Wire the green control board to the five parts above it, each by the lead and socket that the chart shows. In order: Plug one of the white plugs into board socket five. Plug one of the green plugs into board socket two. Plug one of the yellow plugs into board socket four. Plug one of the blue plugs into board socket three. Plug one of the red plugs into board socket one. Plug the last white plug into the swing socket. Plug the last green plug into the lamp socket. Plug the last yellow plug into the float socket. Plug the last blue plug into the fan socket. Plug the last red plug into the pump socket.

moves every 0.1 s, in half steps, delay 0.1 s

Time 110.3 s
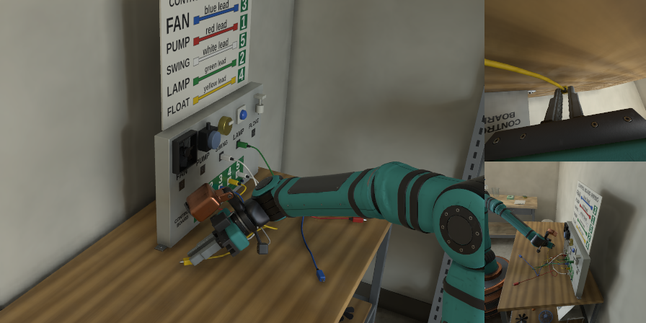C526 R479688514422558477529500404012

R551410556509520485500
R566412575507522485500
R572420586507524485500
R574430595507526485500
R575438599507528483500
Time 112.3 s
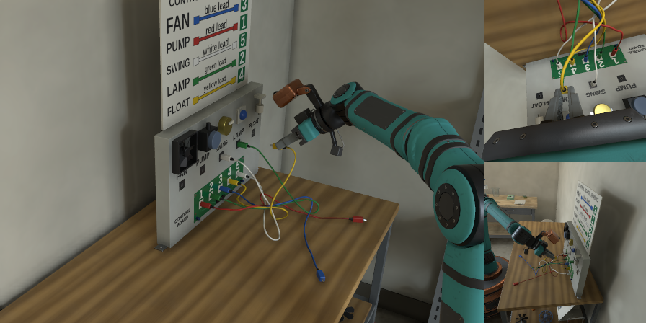C526 R530651591432564535454499411012

hold
hold
R505498515
R510500536500500498500
R511504565499502496500
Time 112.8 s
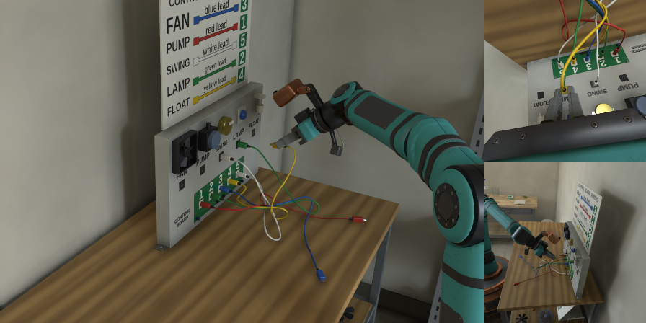C526 R531651592432564535454500411012

R506508580501504494500
R505508586
R505508582506502501500
R496508577506500509500
R483512572507498516500
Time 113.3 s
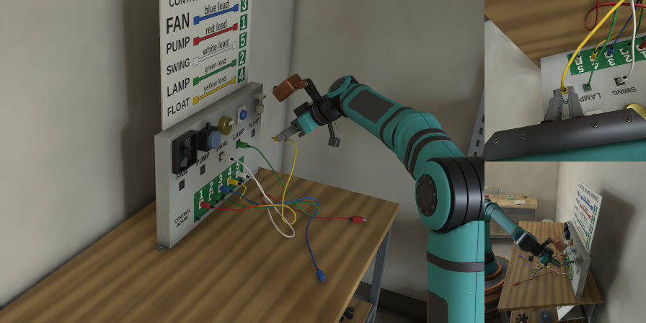C526 R532653610434565537453502412012

R462516564505498517500
R452520554505498515500
R452516538504498513500
R465510522504498509500
R482502511
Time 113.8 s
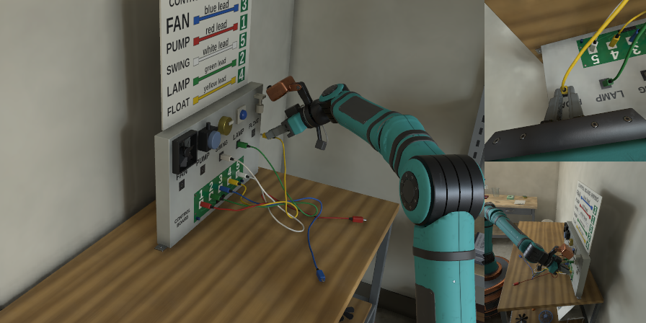C526 R524658623427557538454500411012

hold
hold
hold
R494496499
R487496502
R485496505
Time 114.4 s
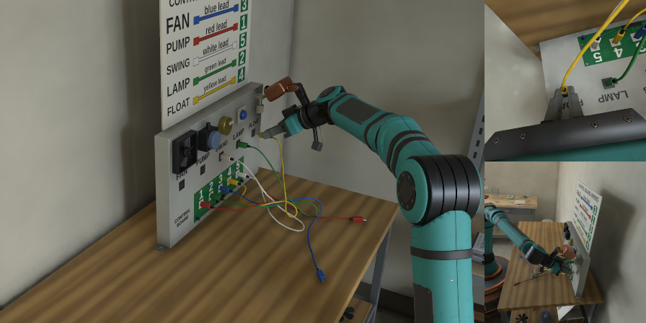C526 R522658624426555538454500411012

R485496505
R483498505
R481498507
R479498506502498502500
R476500508
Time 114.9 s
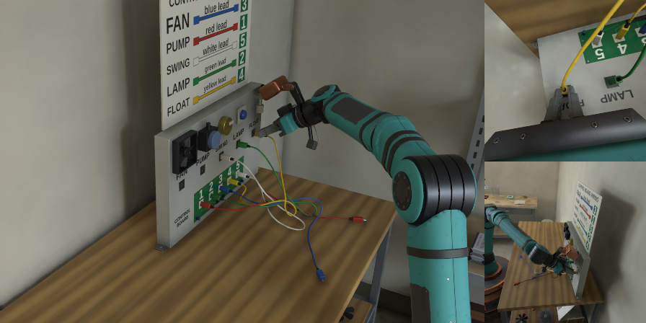C526 R519658626426555538454500411012

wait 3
R487500502
hold
hold
R494498499500500502500
R503496494500500500500
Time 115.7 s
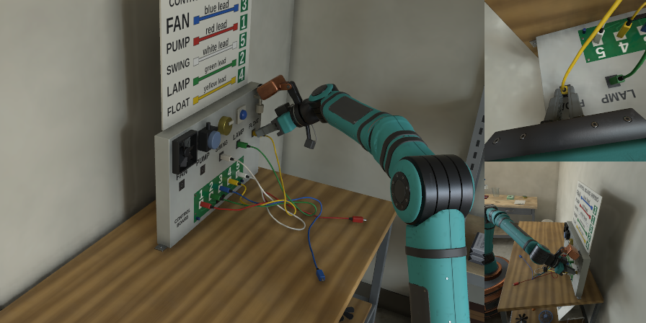C526 R518658627426555538454500411012

hold
hold
R501496494
hold
hold
R501496496500500500500
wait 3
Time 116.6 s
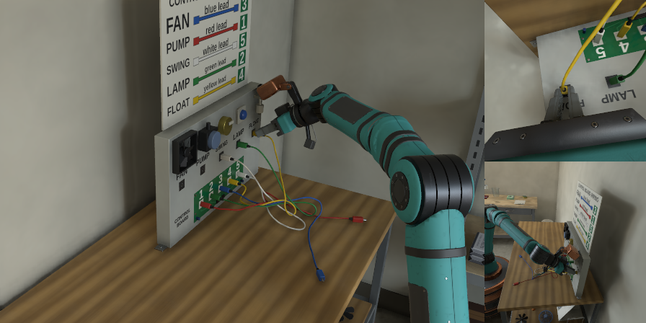C526 R518658627426555539454500411012

R500496498
hold
hold
hold
R501496496500500500510
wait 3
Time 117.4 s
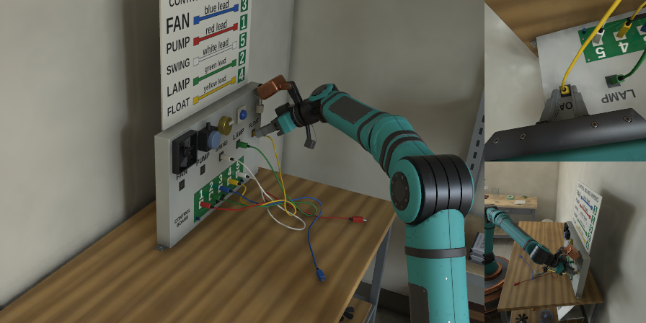C526 R518658627426555538454500411022

R503496496500500500510
R516488489500498498500
R533480475501494496500
R551474452502488490500
R559476435503482484500
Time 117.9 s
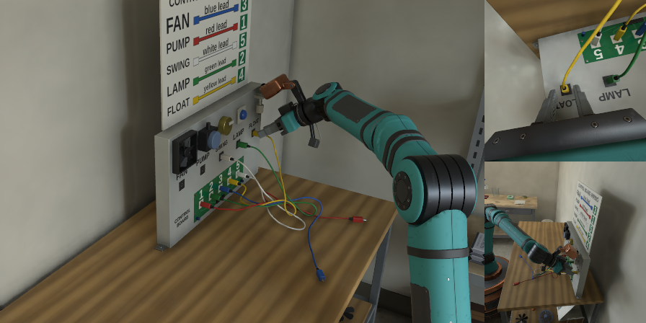C526 R522656624426557537456501410032

R553488422504476476500
R543500418505470470500
R532512414506466469500
R524516413508464469500
R520520412508464469500
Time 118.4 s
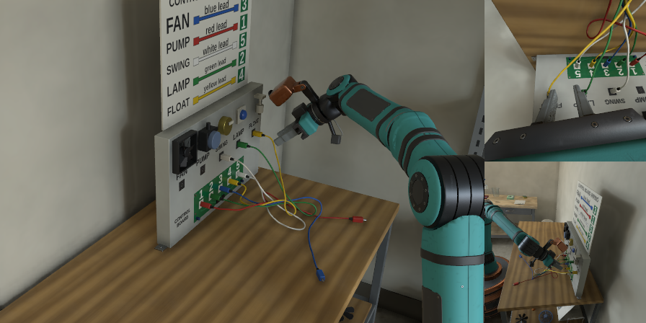C526 R531656608432569525476511404032

R516522413508462469500
R514524413507462471500
R511528415507460473500
R511526415509460475500
R509526414508458477500
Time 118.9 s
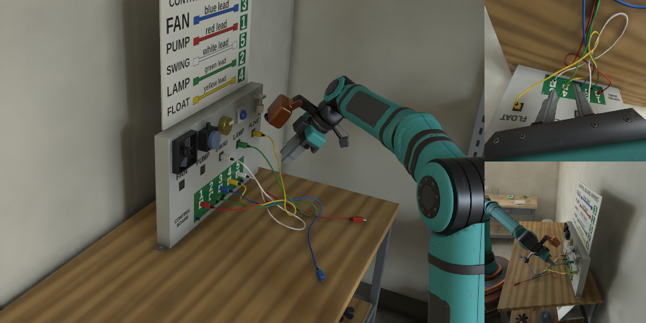C526 R534662589443581511507519402032

R509526414508458479500
R511524415506458481500
R513524415505456483500
R514520413505456485500
R516518413503454484500
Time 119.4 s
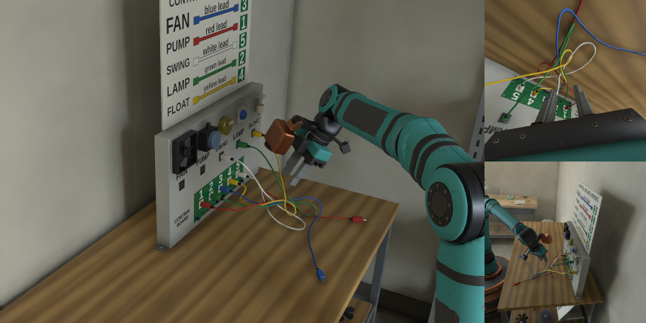C526 R536668571454589500541521411032

R516516411503454486500
R520516412500454488500
R520514412498454489500
R522512413496454491500
R524508413496454491500
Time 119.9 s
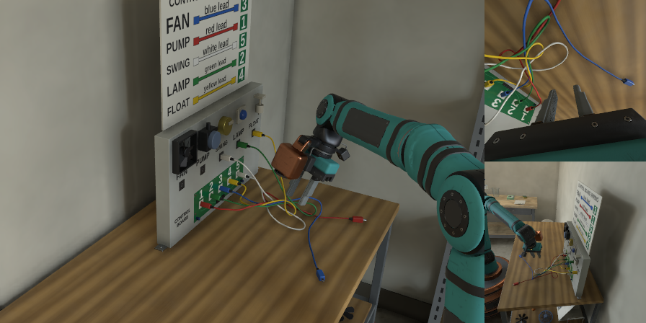C526 R540672552465593487570517431032

R526506413493454493500
R528504414491454492500
R528504414489454492500
R530504414487456492500
R530506412485456493500
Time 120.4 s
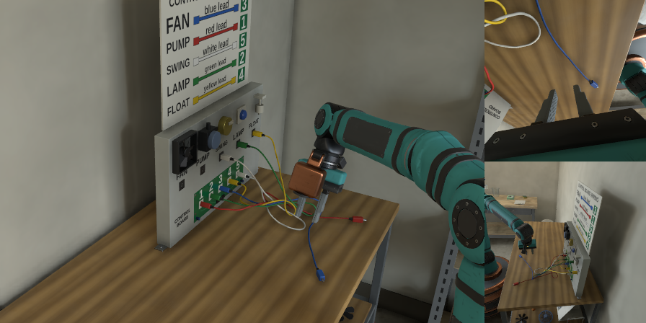C526 R545674534478593471591509459032

R532510412483456493500
R531522410481456494500
R530532416481458494500
R522536435481466494500
R512534457485474495500
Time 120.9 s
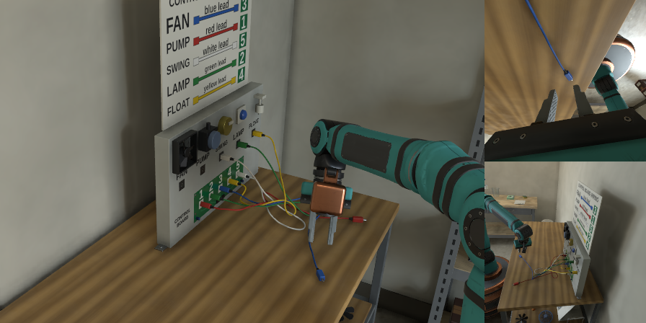C526 R552678515493589455599502490032

R506524481491484496500
hold
hold
hold
hold
R499502496500502498495
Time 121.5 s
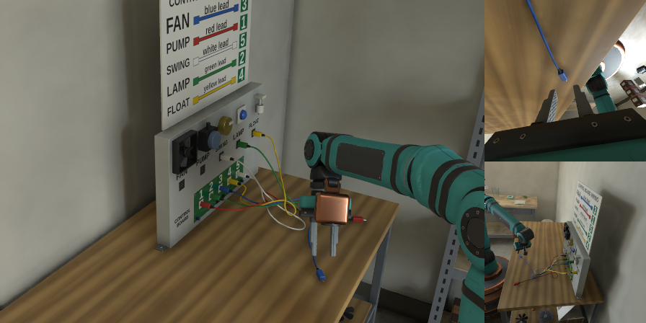C526 R553683512499586450600500499032

R499508494
R499520492
R501532492502502500500
R501542494
R501542494
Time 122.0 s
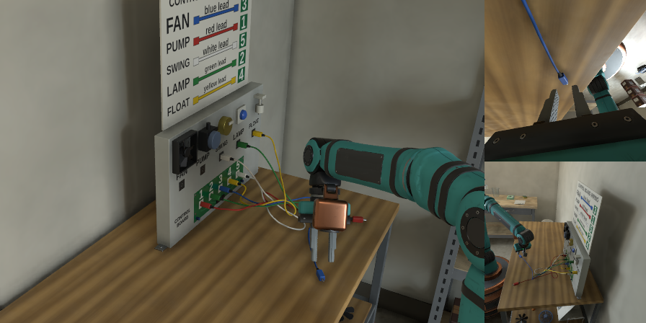C526 R552687511499587450600500498027

R501534496500502500500
R501522496
hold
R500502498
hold
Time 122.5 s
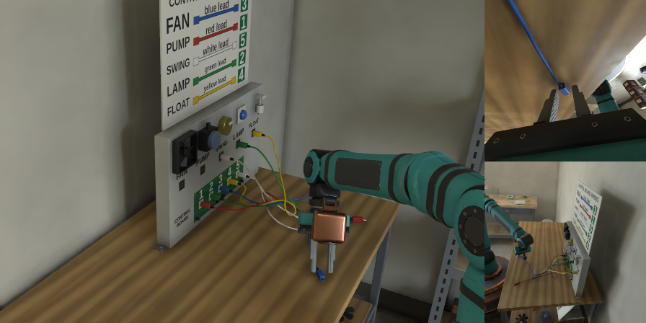C526 R553693510499587450600500497027

R500498498500500500473
hold
hold
hold
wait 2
R496484499500504500509
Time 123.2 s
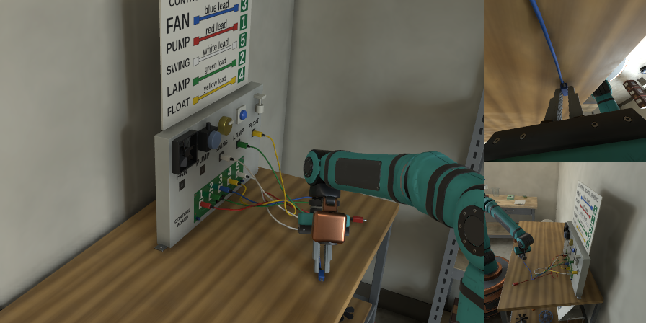C526 R553693510499587450600500497012

R492472499500512500500
R477462502500524500500
R461464503502534500500
R446472506502540500500
R438482507500542500500
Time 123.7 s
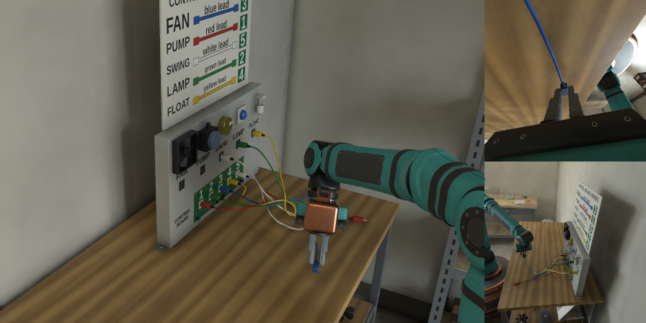C526 R548687511492587451598499482013

R433492508500542502500
R433498510500542502500
R435506511502542502500
R439514509502542502500
R452526508502540502500
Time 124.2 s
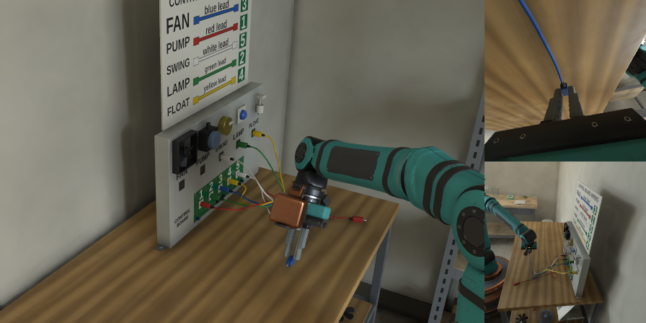C526 R534687514477587456588499452013

R468532506500534502500
R485528503500524500500
R494520501500514502500
R498510500490506508500
R500506498481502517500
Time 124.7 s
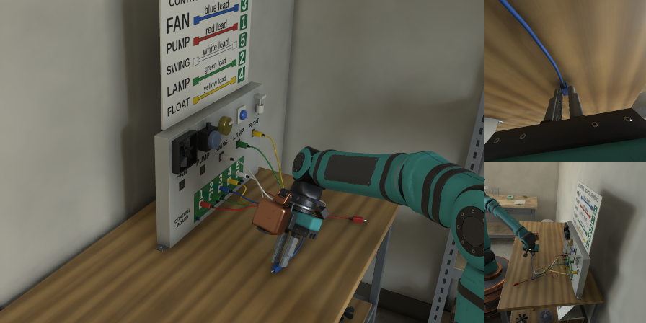C526 R528693515468586461576500436013

R500504498471500523500
R500504498469500525509
R500504498469500527500
R500504498469500525500
R500504498471500523500
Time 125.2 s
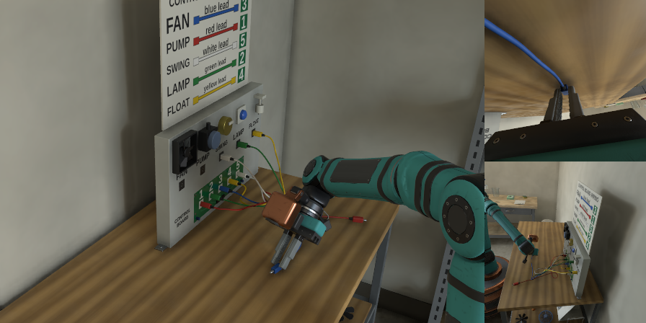C526 R528694516453570445576500435013

R500504498476500520500
R500502498485500514500
hold
R501500496
hold
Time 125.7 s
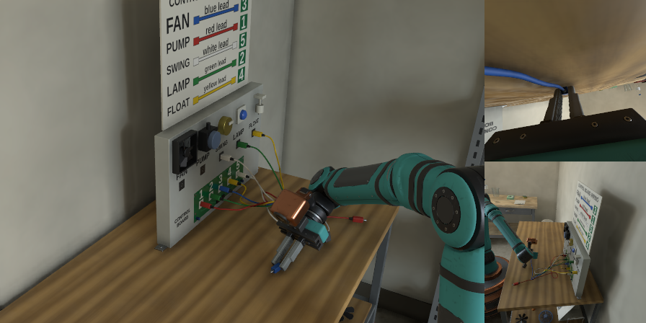C526 R528694516446556437576500435013

hold
R501486496500502498490
R498470498503506494500
R492444501506512491500
R485428503508520487500
R476426508509530483500
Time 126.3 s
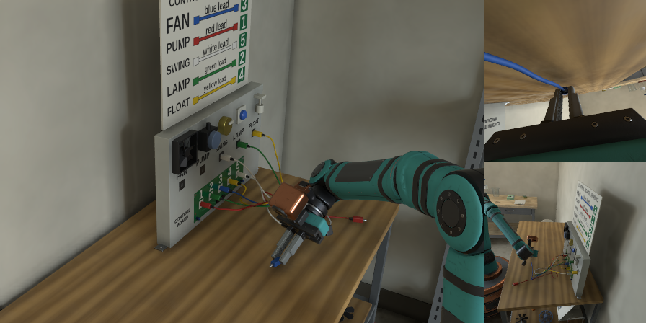C526 R528689516445559440573498432012

R470430511511538482500
R461438515511542484500
R456442516513544486500
R454444518512544490500
R452446518512546492500
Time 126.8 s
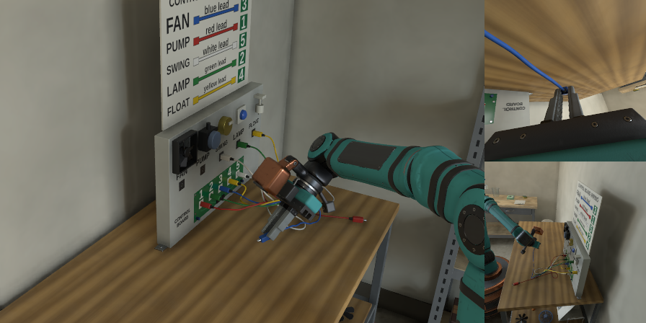C526 R520675520440570462550496414012

R450448519509546494500
R445450521509548497500
R443450522508548499500
R443452522509548504500
R441456524507546505500
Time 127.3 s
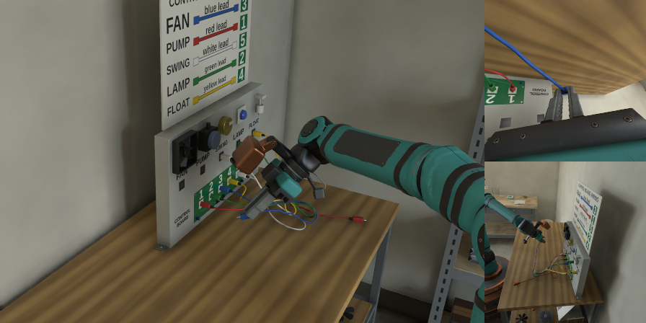C526 R508664525434574488517500402012

R439460523506546509500
R436464527506546511500
R436470527505546515500
R434478529505546517500
R433488533503544519500
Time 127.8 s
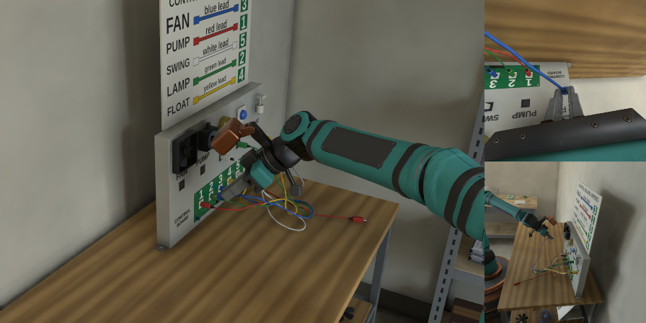C526 R495656531429569515483504402012

R431500534503540519500
R433512535503534519500
R446518529503526517500
R462516519502518513500
R482508511501510506500
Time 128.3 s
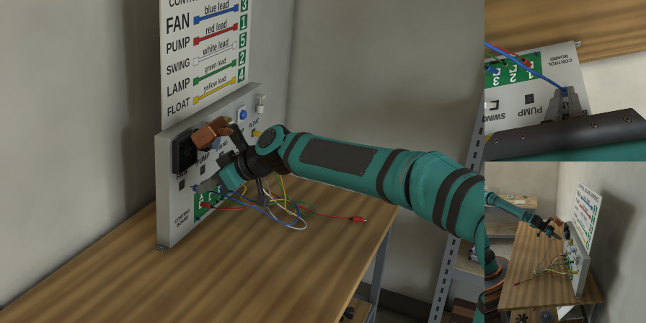C526 R481658538428559535457501410012

R493502503
hold
hold
R496500501501500504500
R491500504501502506500
R487500506
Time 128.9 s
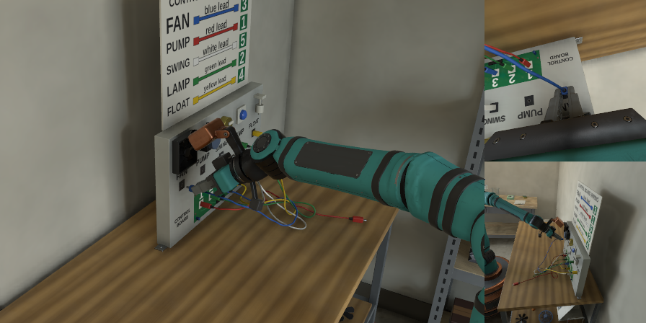C526 R479658539427558537454500411012

R485498505501500504500
R485498505
R482500507
R480500509502500502500
R478502508
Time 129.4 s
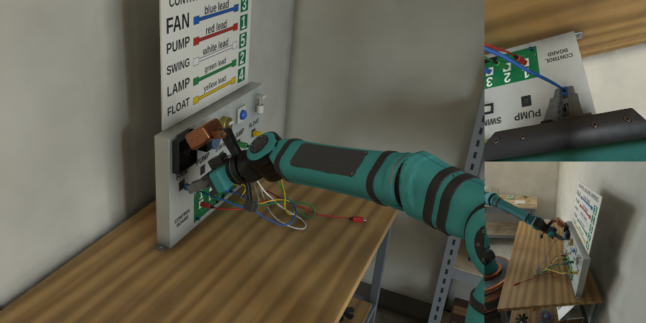C526 R476659541426555538454500411012

hold
hold
hold
hold
R487500504
hold
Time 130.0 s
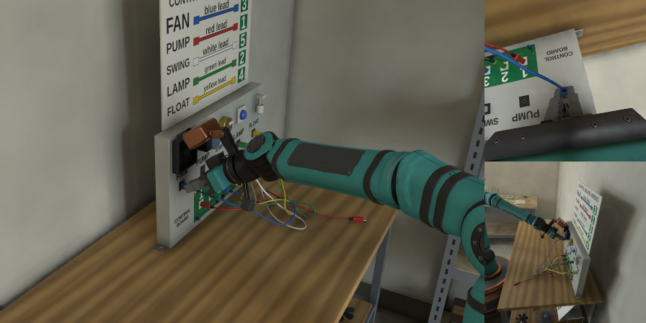C526 R475659542426555538454500411012

R487498504
hold
hold
R496498499500500500500
R503496496
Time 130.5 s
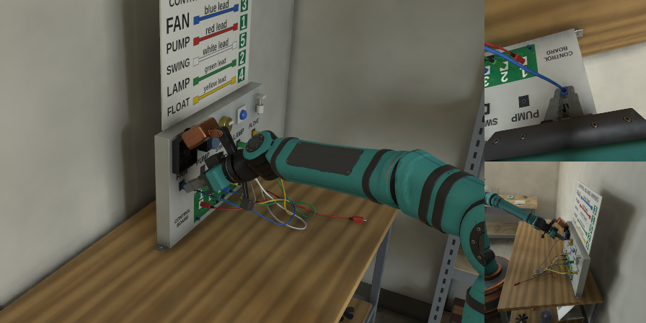C526 R475659542426555538454500411012

hold
R503496494500500500500
hold
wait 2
R502496498
hold
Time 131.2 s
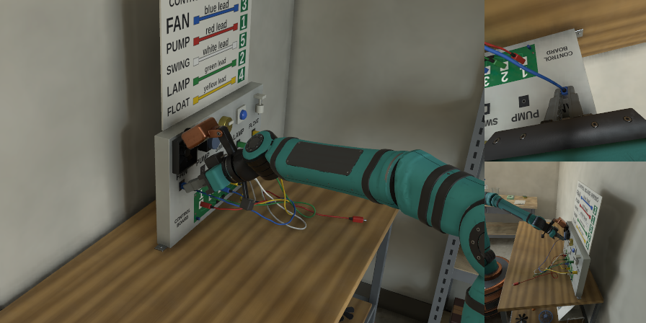C526 R475659542426556538454500411012

hold
hold
R500498498
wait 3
R502498498500500500510
hold
hold
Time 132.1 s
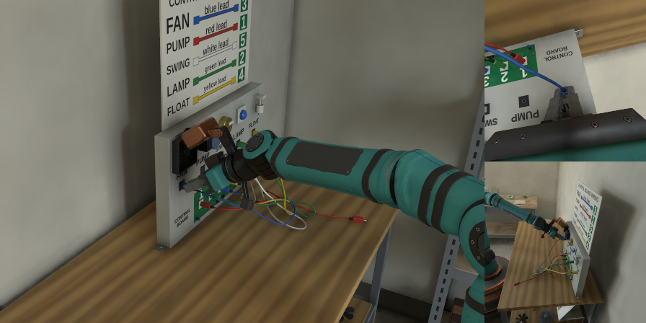C526 R475659542426556538454500411017

hold
R505494497500500500510
R516486489500502500500
R536478482498504498500
R564474481493512495500
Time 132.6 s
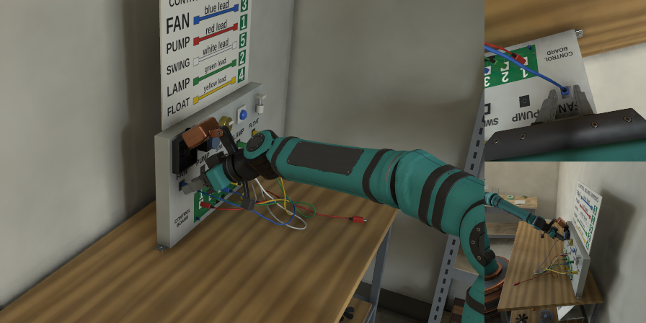C526 R476658542426556538454499411032

R584478487488518490500
R584490497481526484500
R572500505477530482500
R561508511475536481500
R558508515475538481500
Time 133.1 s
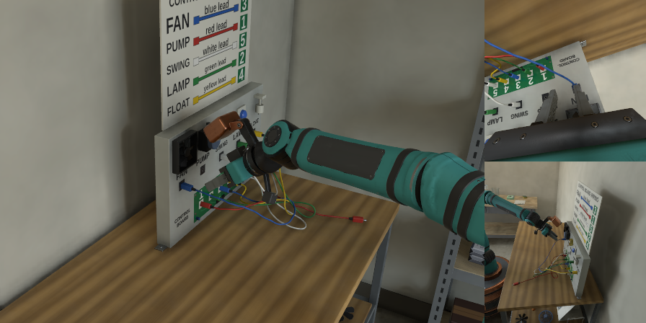C526 R491655539436565541442494419032

R558510517477538484500
R558512519476538486500
R556512518478540488500
R554512518477540490500
R552514518479542490500
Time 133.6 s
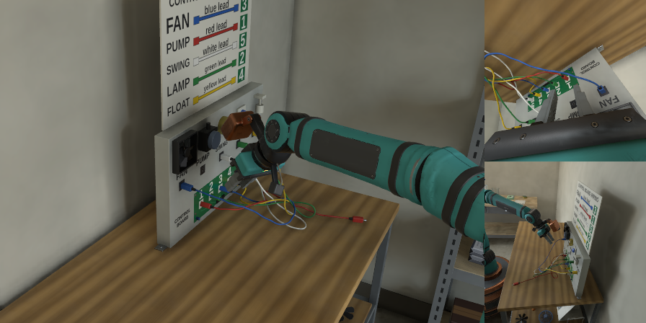C526 R503658543456579543421489440032

R551516520479542492500
R551516521481542494500
R551516521480542496500
R551516521482544497500
R549516521484544499500
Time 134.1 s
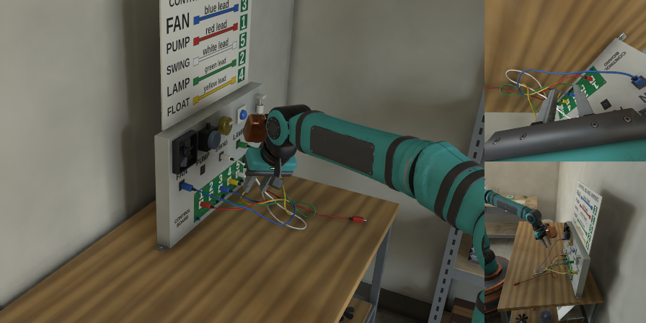C526 R514662548473588540406485470032

R549516523486546499500
R549516523487546502500
R549514523489546502500
R547514521489544502500
R547512521491544503500
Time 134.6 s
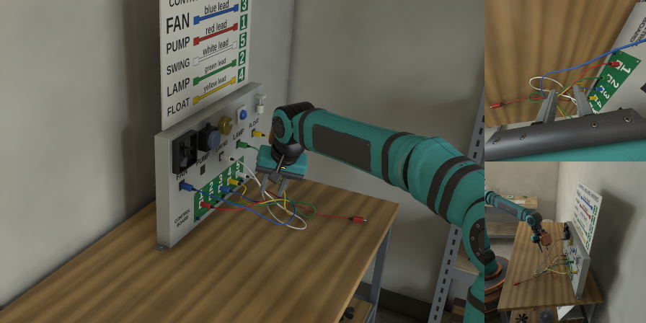C526 R525666553486592537402483506032

R549514521491546503500
R549514521492546501500
R549512521492546501500
R549512521494546501500
R549510521494548499500
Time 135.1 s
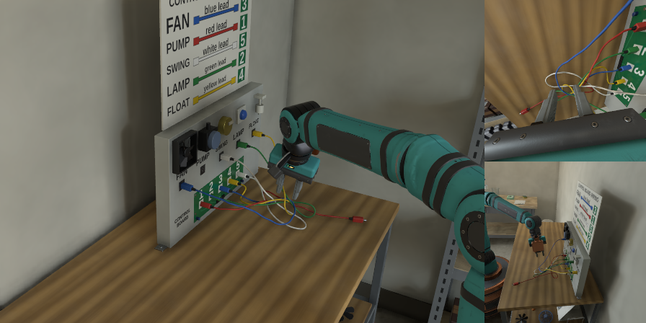C526 R536669558496594533410482540032

R549510519494548497500
R549510521494546497500
R551510520494546497500
R552506518495546495500
R552506518495546493500
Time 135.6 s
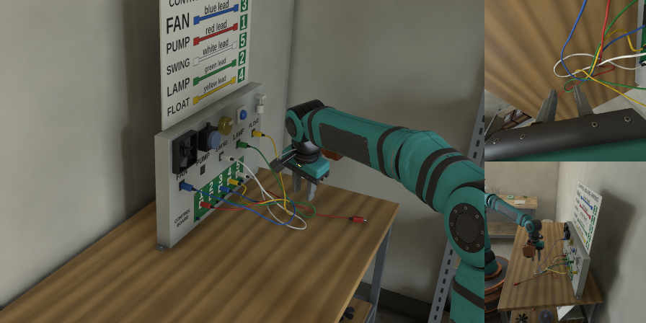C526 R547672563508596528430485570032

R552506518496546491500
R552506518496546489500
R552502516496546489500
R552502516494546487500
R554500514494544487500
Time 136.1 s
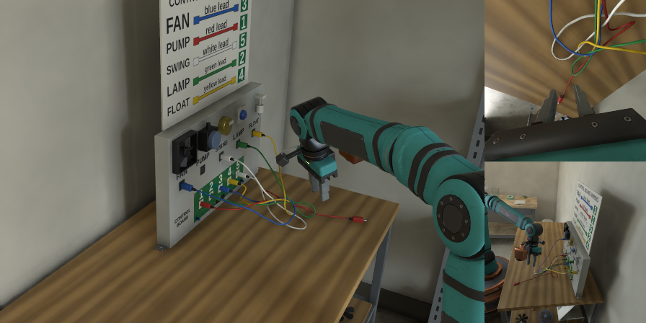C526 R558674567522596519458492590032

R554500514495544485500
R552500514497544485500
R553502512497544483500
R555508512495544483500
R565520514495542481500
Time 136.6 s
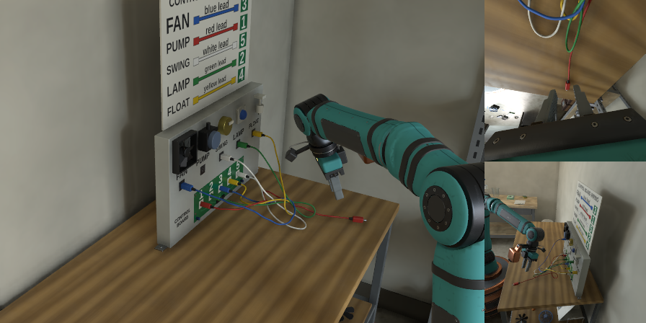C526 R570675570536593506490498599032

R570534515495542481500
R559540509497536483500
R538536501499526486500
R517522495499514492500
R507508495499506496500
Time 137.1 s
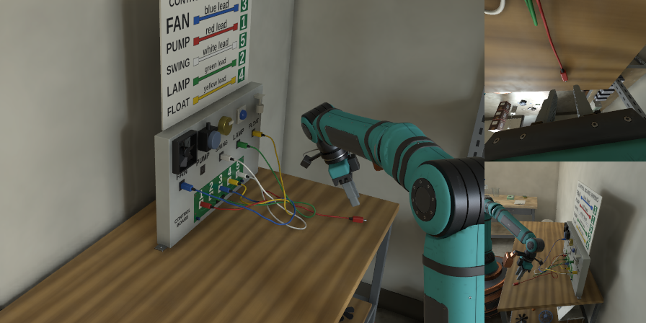C526 R582682573547588491519500598032

hold
R500498498
hold
hold
R500498498500500498495
R500504498500500488500
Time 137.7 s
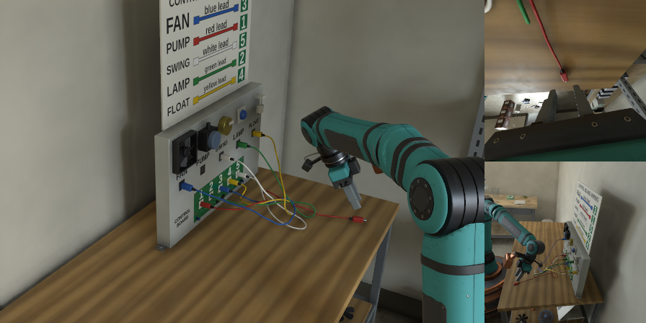C526 R583683572549587489522501598032

R500512498498500475500
R500524498496498467500
R500534498493498462500
R502538498493500462500
R502540498493500462500
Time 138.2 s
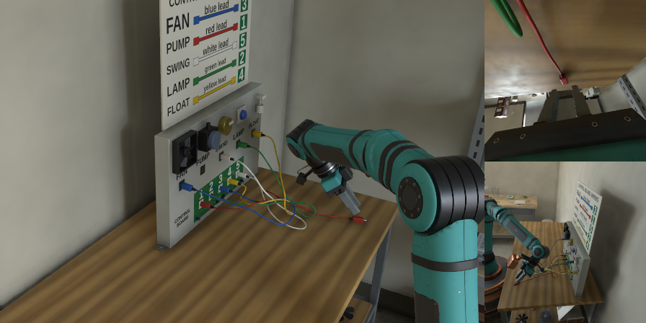C526 R584688572565575486521499598027

R500530498493500462500
R500520498494498464500
R500506498496500477500
hold
hold
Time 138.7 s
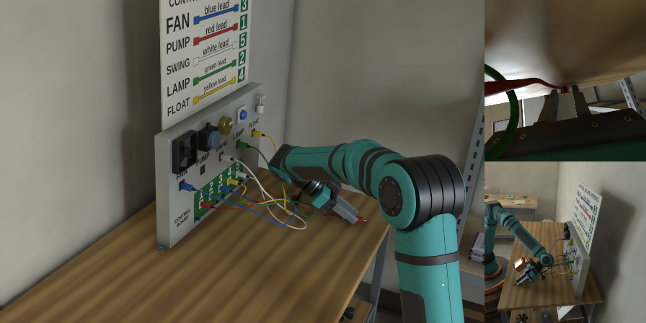C526 R584694573581556483521499598027

R500496498500500498473
hold
hold
hold
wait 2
R501484496501500504500
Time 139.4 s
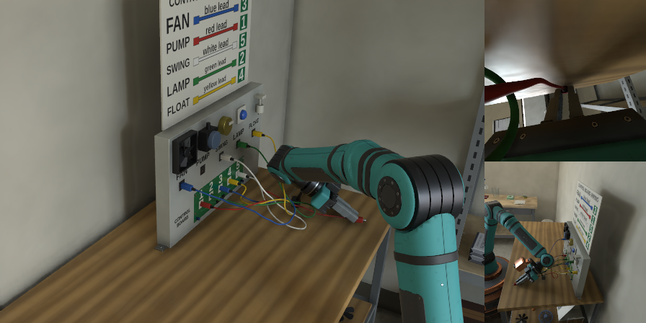C526 R584694573582555483521499598012

R501468496501498508500
R501444496503494517500
R496428497504488523500
R494420501504478525500
R491418503504468525500
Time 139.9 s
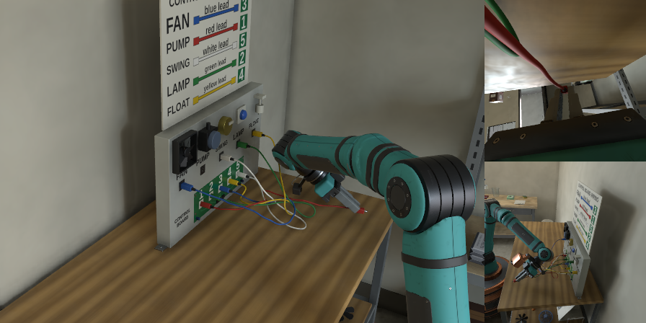C526 R583684573576564487517500599012

R487426506502460523500
R485434505500458520500
R481444505499456516500
R481450507499454514500
R478454508499454514500
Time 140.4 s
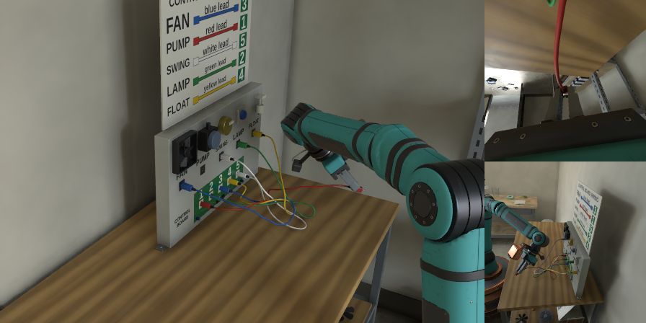C526 R580670574566575509487500599012

R476456508497454514500
R474460509496456513500
R474462509496454511500
R472464509496454511500
R470466509496454511500
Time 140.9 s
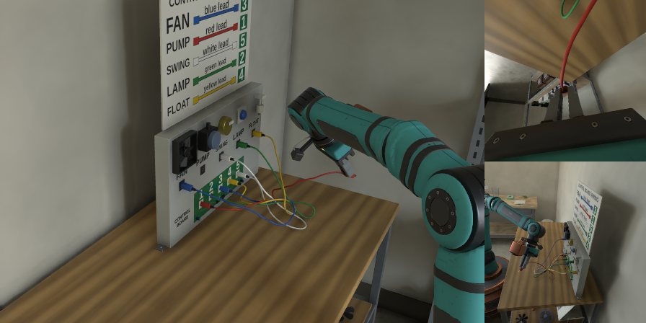C526 R575662577552581527454500589012

R464466508494454509500
R462468509492454509500
R458468509493454507500
R456470506495454507500
R455472504495454505500
